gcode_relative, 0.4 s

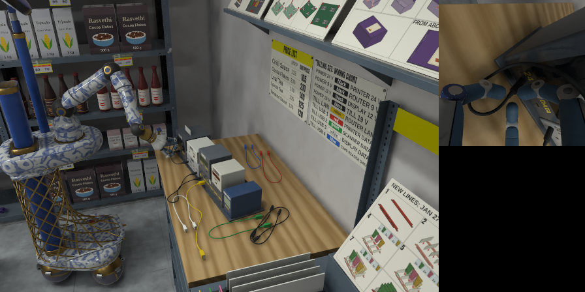R 558 -291 882, 72 -1 -70, 34 -87 36, 20, tips 0 -18 132, 15 9 132, -16 9 133. Base. Camera 60 -1916 1790, 38 80 -46, 90 -44 -2

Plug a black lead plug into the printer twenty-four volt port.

G91 G1 X-15.6 Y1.4 Z30.1 A0.0 B7.2 C0.2 S20.0
